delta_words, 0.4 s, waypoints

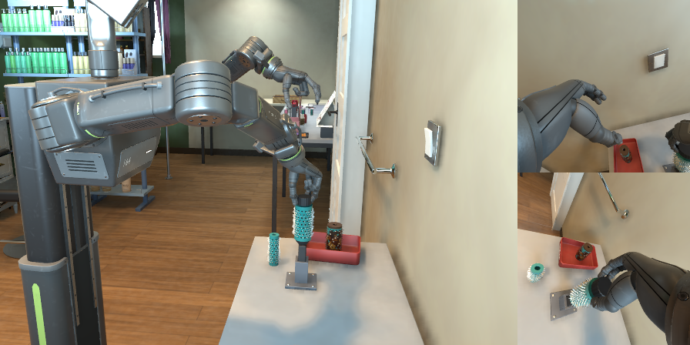R 110 345 1061, -1 100 -2, 78 2 62, 34, tips 11 15 104, 20 61 105, 5 63 106, -8 33 51, -18 33 46. L 121 122 1222, 27 88 -39, -96 24 -11, 64, tips 13 -1 104, 19 -78 105, 6 -78 105, -8 -34 55, -18 -33 50. Base. Camera 573, 0 25 97, 100 -1 0

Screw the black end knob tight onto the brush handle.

R right 3 up 2 tipaway 1 ccw 53 open 1t501500500i500501500m500500500r500500502l500500501 L right 0 close 1t500500500i500499500m500500500r500500500l500500500 B500500500
